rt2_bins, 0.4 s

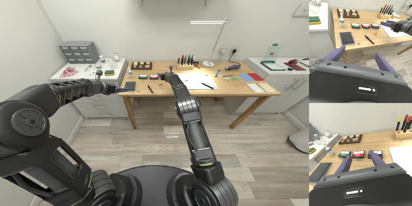R 912 -79 152, 90 26 -36, 27 -96 0, 66. L 632 243 214, 73 -34 -60, -42 -91 0, 110. Camera 53 0 682, 68 0 -74, -1 -100 0

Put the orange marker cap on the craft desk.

0 127 128 126 128 128 128 101 128 128 126 128 128 128 1
